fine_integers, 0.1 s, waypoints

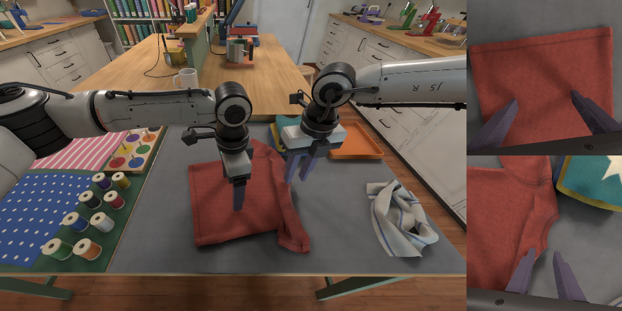R 446 -173 870, 0 0 -100, 19 -98 0, 34. L 423 3 845, -1 0 -100, 97 26 0, 101. Base. Head 0 46. Camera 151 0 1258, 70 0 -72, 0 -100 0
44561,-17346,86980,31252,2946,28,3372,42269,325,84549,-19044,-24892,-4,10101,0,0,0,-9,7983

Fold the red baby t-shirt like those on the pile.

44607,-17247,86898,31254,2957,32,3372,42261,331,84570,-19069,-24898,-1,10101,29,0,0,-9,8161
